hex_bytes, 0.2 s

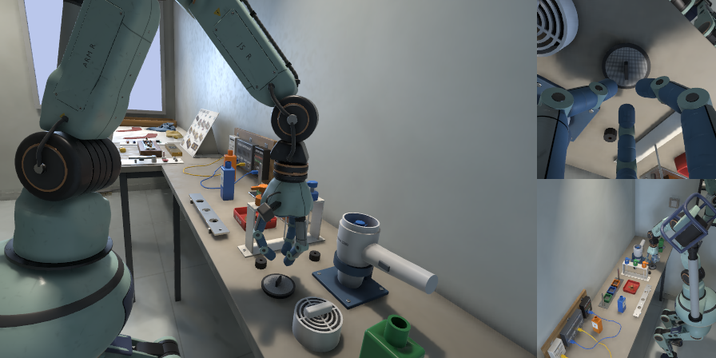R 48 275 453, 0 100 0, -55 0 83, 22, tips 0 -19 147, 17 9 146, -16 10 147. Base. Camera 351, 2 28 96, 100 -8 0

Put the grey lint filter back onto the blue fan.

7EF80F8757FF8017ECD84800800800800800800800800800800800800
